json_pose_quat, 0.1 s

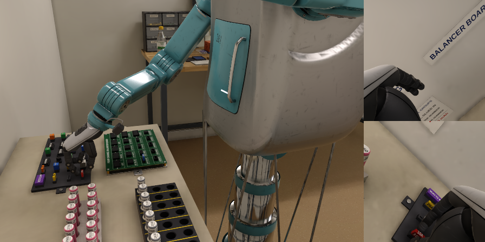R 481 -94 30, 0 0 -100, 100 -1 0, 4, tips 15 33 124, 16 60 125, 6 43 74. L 517 -36 506, 0 0 -100, -100 0 0, 96, tips 15 12 123, 21 -106 124, 4 -106 125. Base. Camera 397 654 476, -23 -89 -39, -97 25 0
{"right": {"position": [0.481, -0.094, 0.030], "rotation": [0.001, -0.710, -0.704, 0.002], "gripper": 0.004, "thumb": [0.015, 0.033, 0.124], "index": [0.016, 0.060, 0.125], "middle": [0.006, 0.043, 0.074]}, "left": {"position": [0.517, -0.036, 0.506], "rotation": [0.001, -0.707, 0.707, -0.002], "gripper": 0.096, "thumb": [0.015, 0.012, 0.123], "index": [0.021, -0.106, 0.124], "middle": [0.004, -0.106, 0.125]}, "base": [0.000, 0.000, 0.000]}

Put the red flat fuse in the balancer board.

{"right": {"position": [0.481, -0.093, 0.030], "gripper": 0.000, "thumb": [0.015, 0.038, 0.124], "index": [0.017, 0.056, 0.125]}, "left": {"rotation": [0.001, -0.707, 0.707, -0.003]}}
